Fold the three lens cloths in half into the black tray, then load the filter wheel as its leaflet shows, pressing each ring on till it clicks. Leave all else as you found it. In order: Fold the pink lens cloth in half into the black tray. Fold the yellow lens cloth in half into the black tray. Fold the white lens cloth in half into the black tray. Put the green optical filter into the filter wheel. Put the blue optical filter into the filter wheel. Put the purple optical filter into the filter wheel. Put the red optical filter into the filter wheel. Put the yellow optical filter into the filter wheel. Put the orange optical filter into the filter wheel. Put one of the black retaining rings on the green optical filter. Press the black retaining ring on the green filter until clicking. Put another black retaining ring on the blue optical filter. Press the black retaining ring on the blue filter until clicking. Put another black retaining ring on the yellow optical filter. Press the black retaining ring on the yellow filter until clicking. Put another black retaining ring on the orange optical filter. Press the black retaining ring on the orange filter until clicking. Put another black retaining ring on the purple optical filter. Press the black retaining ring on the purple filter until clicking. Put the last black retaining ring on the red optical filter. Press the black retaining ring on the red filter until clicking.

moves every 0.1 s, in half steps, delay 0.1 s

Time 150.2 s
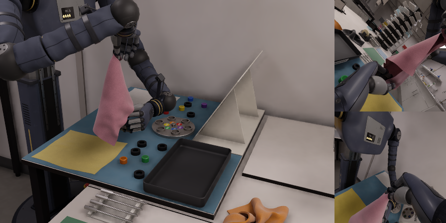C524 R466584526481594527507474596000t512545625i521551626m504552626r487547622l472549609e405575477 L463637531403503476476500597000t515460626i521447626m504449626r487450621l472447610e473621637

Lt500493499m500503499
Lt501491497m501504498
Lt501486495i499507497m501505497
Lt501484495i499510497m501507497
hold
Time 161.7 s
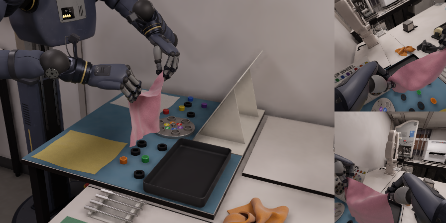C524 R481599491551573545586459471000t513544625i522552626m504551626r487547622l472549609e356575475 L500603535489598481410498543000t516458626i523447626m504451627r487453621l473451610e503596623

R504506495501506498500 L506490500507496495500
R504506495503506500500 L506490500505496494500
R504506495503506500500 L506492500505496494500
R504506495501504498500 L504494501505498497500
L503496500504498498500
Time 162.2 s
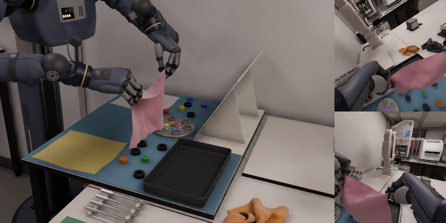C524 R482600490554572544584458465000t513544625i522552626m504551626r487547622l472549609e356576475 L502601536494599487408500540000t516458626i523447626m504451627r487453621l473451610e504593619

R500502500
hold
hold
hold
hold
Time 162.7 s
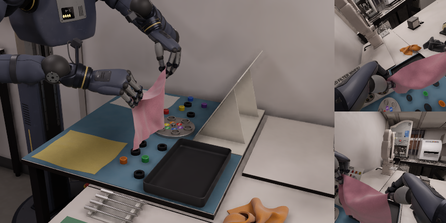C524 R482601489554572544584458465000t513544625i522552626m504551626r487547622l472549609e356576475 L502601536494599488408500539000t516458626i523447626m504451627r487453621l473451610e504592619

hold
hold
hold
hold
hold
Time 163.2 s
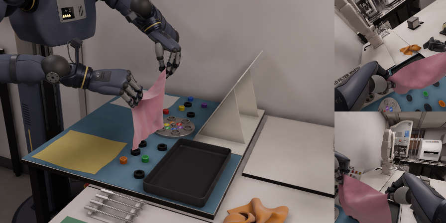C524 R482601489554572544584458465000t513544625i522552626m504551626r487547622l472549609e356576475 L502601536494599487408500539000t516458626i523447626m504451627r487453621l473451610e504592619

hold
hold
hold
hold
hold
